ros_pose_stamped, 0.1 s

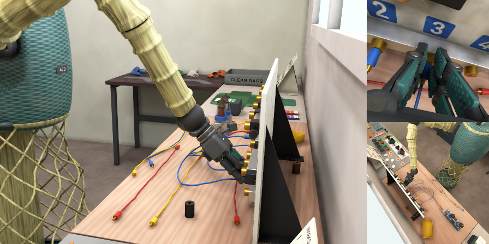R 897 -87 81, 72 7 -69, 9 -100 0, 13. Camera 1089 -1113 527, -34 90 -27, 94 35 0
pose: {position: {x: 0.8973, y: -0.0870, z: 0.0806}, orientation: {x: -0.919, y: -0.042, z: -0.391, w: 0.020}}
gripper: {position: 0.0132}

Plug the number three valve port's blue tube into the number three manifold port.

pose: {position: {x: 0.8958, y: -0.0874, z: 0.0813}, orientation: {x: -0.919, y: -0.042, z: -0.391, w: 0.019}}
gripper: {position: 0.0261}
